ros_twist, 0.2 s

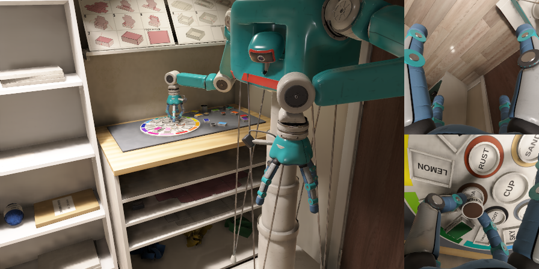R 180 -664 47, 0 0 -100, 89 -47 0, 25, tips 0 -18 123, 91 0 113, 0 20 123, -90 0 113. L 344 423 198, 0 0 -100, 0 -100 0, 126, tips 0 73 123, 73 0 123, 0 -73 123, -73 0 123. Base. Camera 753 869 550, -40 -85 -35, -90 44 -4

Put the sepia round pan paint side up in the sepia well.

right_twist: {linear: {x: 0.000, y: 0.000, z: 0.000}, angular: {x: 0.00, y: 0.00, z: 0.00}}
right_gripper: {position: 0.009}
right_thumb: {thumb_x: 0.000, thumb_y: 0.000, thumb_z: 0.000}
right_index: {index_x: 0.000, index_y: 0.000, index_z: 0.000}
right_middle: {middle_x: 0.000, middle_y: 0.000, middle_z: 0.000}
right_ring: {ring_x: 0.000, ring_y: 0.000, ring_z: 0.000}
left_twist: {linear: {x: 0.000, y: 0.000, z: 0.000}, angular: {x: 0.00, y: 0.00, z: 0.00}}
left_gripper: {position: 0.126}
left_thumb: {thumb_x: 0.000, thumb_y: 0.000, thumb_z: 0.000}
left_index: {index_x: 0.000, index_y: 0.000, index_z: 0.000}
left_middle: {middle_x: 0.000, middle_y: 0.000, middle_z: 0.000}
left_ring: {ring_x: 0.000, ring_y: 0.000, ring_z: 0.000}
cmd_vel: {linear: {x: 0.000, y: 0.000}, angular: {z: 0.00}}
